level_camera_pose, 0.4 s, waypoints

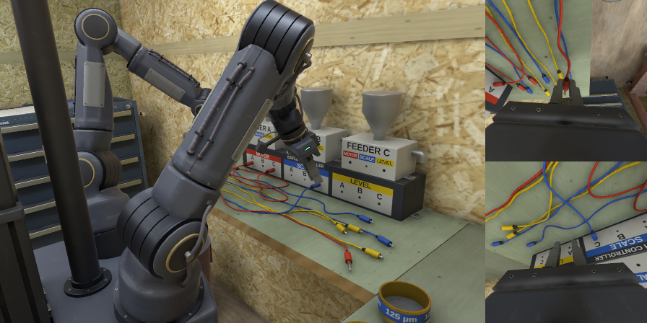R 172 316 854, 42 90 10, -23 0 97, 22. L -141 328 1031, -16 91 39, -93 0 -37, 12. Base. Camera 1180, -1 30 96, 100 5 0
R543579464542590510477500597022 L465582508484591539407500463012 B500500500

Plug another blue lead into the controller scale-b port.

R552580446541590490525499597022 L478582513505591542401500510000
